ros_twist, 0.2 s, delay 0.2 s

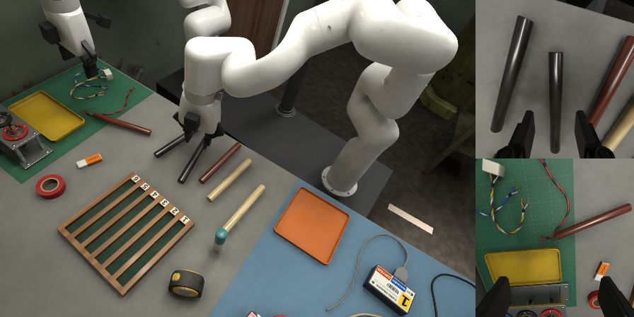R 490 -355 189, 0 0 -100, 0 100 0, 89. L 384 -35 80, 0 0 -100, -33 95 0, 45. Camera 805 327 705, -55 -30 -78, -62 77 14

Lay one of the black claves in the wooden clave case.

right_twist: {linear: {x: 0.000, y: 0.001, z: 0.000}, angular: {x: 0.00, y: 0.00, z: 0.00}}
right_gripper: {position: 0.089}
left_twist: {linear: {x: 0.022, y: 0.011, z: -0.087}, angular: {x: 0.00, y: 0.00, z: 0.00}}
left_gripper: {position: 0.045}
